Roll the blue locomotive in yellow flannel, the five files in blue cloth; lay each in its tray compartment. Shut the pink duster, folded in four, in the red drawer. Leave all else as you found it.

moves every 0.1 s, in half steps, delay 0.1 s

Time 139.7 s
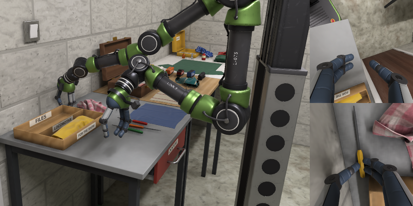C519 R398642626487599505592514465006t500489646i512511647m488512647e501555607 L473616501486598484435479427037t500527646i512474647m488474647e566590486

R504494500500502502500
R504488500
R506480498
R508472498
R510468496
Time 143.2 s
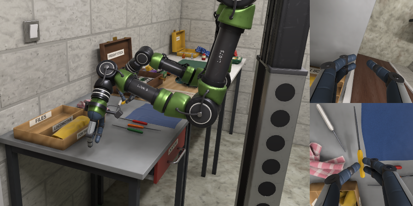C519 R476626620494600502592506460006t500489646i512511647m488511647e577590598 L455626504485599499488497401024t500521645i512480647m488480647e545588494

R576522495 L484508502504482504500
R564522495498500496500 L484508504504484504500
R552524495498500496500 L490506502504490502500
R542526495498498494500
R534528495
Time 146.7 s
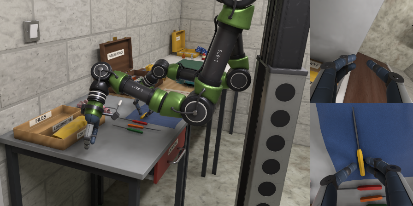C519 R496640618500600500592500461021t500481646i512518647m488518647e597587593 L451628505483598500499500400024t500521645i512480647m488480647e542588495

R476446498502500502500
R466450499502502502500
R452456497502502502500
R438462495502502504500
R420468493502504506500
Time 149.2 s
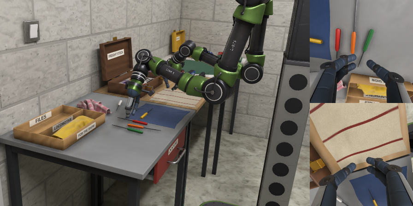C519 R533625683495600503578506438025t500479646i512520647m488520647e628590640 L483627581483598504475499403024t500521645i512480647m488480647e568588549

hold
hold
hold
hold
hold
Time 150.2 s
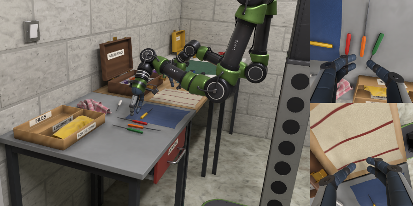C519 R538625687495600503577506437025t500479646i512520647m488520647e632590643 L485628586483598505473500404024t500521645i512480647m488480647e570588553

R446492475502492500500 L500516498498502490500
R423492465502488502500 L498524498496502486500
R417492463502486502500 L496528498496502486500
R417494465500486502500 L498528496496502488500
R417494465500486502500 L500528498498502490500
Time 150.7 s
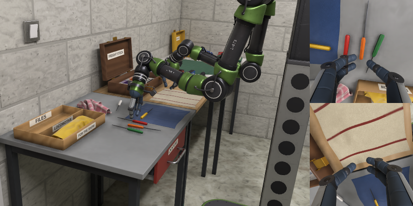C519 R526624682495600504581506442025t500479646i512520647m488520647e624590645 L485632586490599503472500404023t500521645i512481647m488480647e567587554

R417496467500488502500 L502530498498500490500
R417496467500486502500 L502532498498500490500
R416496469500486500500 L500530500498500490500
R416498471500486500500i500501500m500501500 L500528500
R412500471500486500500 L500524500500500496500
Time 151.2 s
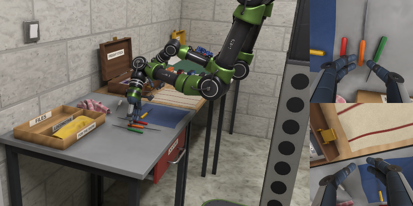C519 R507623675494600504587507450025t500479646i512520647m488520647e609588648 L485639585498600501472501404023t500521645i512481647m488480647e564586556

R408500471500486500500 L502520498
R404502471498484500500 L502514498
R400504474498484500500 L502508500t500496500i500505500m500505500
R402506475498484500500 Lt500495500m500506500
R406508475498486498500 Lt500495500i500506500m500506500
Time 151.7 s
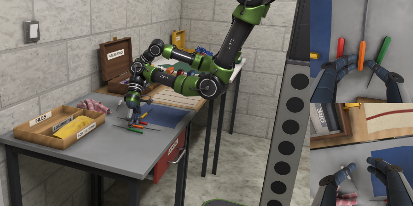C519 R486624668495600502592505461025t500479646i512521647m488521647e590582649 L485643585500600501472501404022t500520645i512481647m488481647e563586556

R420510481500486498500 Lt500495500i500506500m500506500
R432512483500488498500 Lt500495500i500506500m500506500
R446516487498490498500 Lt500495500i500506500m500506500
R456520489498492498500 Lt500499500i500502500m500502500
R468526492 Lt500496498i500504498m500503498
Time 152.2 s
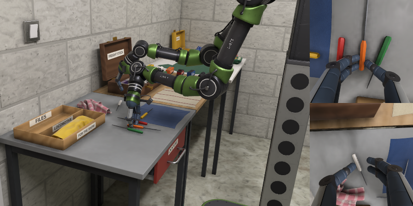C519 R469627664497600501595503470025t500479646i512521647m488521647e573572649 L485643585500600501472501404009t500515646i512488647m488489648e563586556

R478528494500496500500 Lt500494497i500505497m500504497
R488520496500496500500 Lt500493498i500506498m500506498
Lt500493498
hold
hold
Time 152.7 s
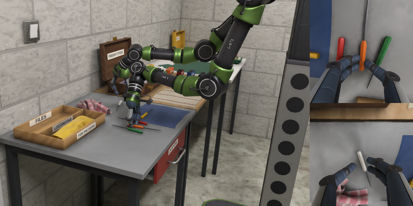C519 R463632662498600501596502473025t500479646i512521647m488521647e567568650 L485643585500600501472501404008t500514645i512489647m488489647e563586556

R502512498i500499500m500499500 L504496500500502500500
R500522496498498498500 L504490500
R498528494 L504480500500504500500
R498526494498498498500 L504470500500506502500
R500526496 L504466502500508504500
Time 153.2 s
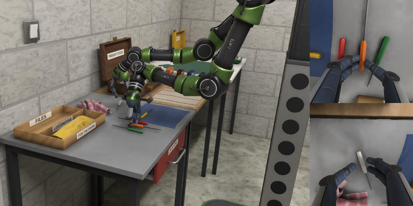C519 R463636662499600500597500474025t500479646i512520647m488520647e566567650 L485641586500600501470501405007t500514646i512489647m488490647e564586556

R500526498500500498500 L506464502498512504500
R502524498 L506466504498518502500
R502520498 L508472506500524500500
R502514500 L510476508500530500500
R502510500 L512480508500536500500
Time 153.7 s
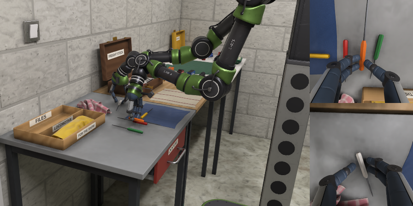C519 R463642661501600500597499474025t500479646i512520647m488520647e563564650 L486634586499600501458500409007t500514646i512489647m488490647e566586555

L514482508500542500500
Rt500506500i500494500m500495500 L516484510500546500500
R504502500 L516488512500546500500
Rt500506500i500493500m500495500 L514490512500544502500
Rt500506500i500493500m500494500 L514492512500542502500
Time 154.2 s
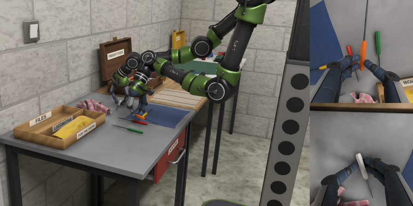C519 R462643661500600500597500474016t500483646i512515647m488517647e563564650 L489631589499600501431500427007t500514646i512489647m488490647e571588553

Rt500506500i500493500m500494500 L514496512500540500500
Rt500506499i500493499 L514496512500540500500
Rt500503499i500497499m500498499 L514498512500538500500
Rt500506497i500495498m500496498 L514496514500538500500
Rt500507496i500495497m500495497 L514498516500538500500
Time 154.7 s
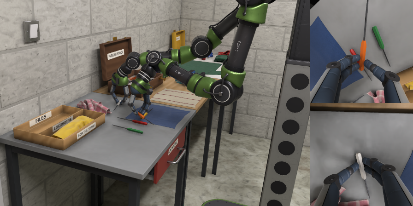C519 R462642661500600500597500474009t500486646i512510648m488513647e563564650 L491630591499600501413500451007t500514646i512489647m488490647e576589550

Rt500508497m500494498 L516498516498538500500
Ri500495498 L514498514498536500500
L510498510500524500500
hold
L504498500500504500500
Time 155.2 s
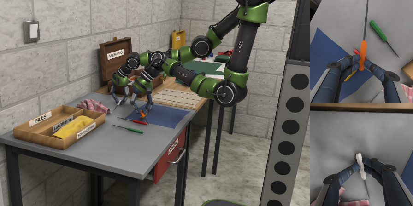C519 R462643661500600500597500474008t500487646i512510647m488513647e563564650 L494630594500600500403500475007t500514646i512489647m488490647e579589548

hold
hold
R504496500
R506490498500498498500
R512480498500500500500
